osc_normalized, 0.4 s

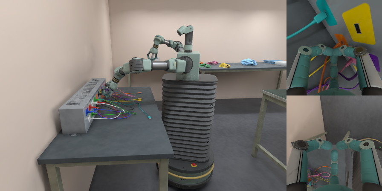R 422 -413 268, 36 -13 -93, -87 31 -38, 13, tips 0 -14 132, 12 7 132, -13 8 133. L 655 278 49, 54 15 -83, 79 24 56, 0, tips 0 2 132, 7 -6 131, -7 -6 132. Base. Camera 11 1543 487, 24 -92 -30, -97 -24 -2

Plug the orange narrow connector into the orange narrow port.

[-0.002, -0.002, 0.000, 0.000, 0.000, 0.000, 0.82, 0.000, 0.000, 0.000, 0.000, 0.000, 0.000, 0.000, 0.000, 0.000, 0.005, 0.006, 0.006, 0.000, 0.000, 0.000, 0.76, 0.000, 0.000, 0.000, 0.000, 0.000, 0.000, 0.000, 0.000, 0.000, 0.000, 0.000, 0.000]
